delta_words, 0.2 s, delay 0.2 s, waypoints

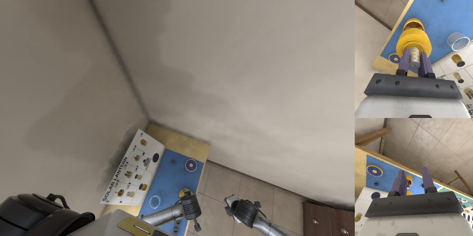R 277 805 -135, -1 100 0, 34 0 -94, 36. L 56 823 -116, -1 100 -1, -99 -1 -17, 23. Base. Camera 1014, 0 91 42, 100 0 0

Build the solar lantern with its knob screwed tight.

R right 0 L down 52 tipaway 0 close 23 B500500500
